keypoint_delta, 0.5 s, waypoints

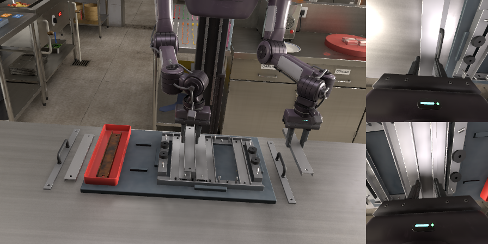R 67 654 958, -1 100 0, -100 -1 1, 35. L 422 646 954, 0 100 0, -100 0 1, 35. Base. Camera 739, 3 52 85, 100 -7 0

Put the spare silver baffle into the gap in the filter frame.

R613512499466500500536501499 L501500500535500500464500500 B500500500
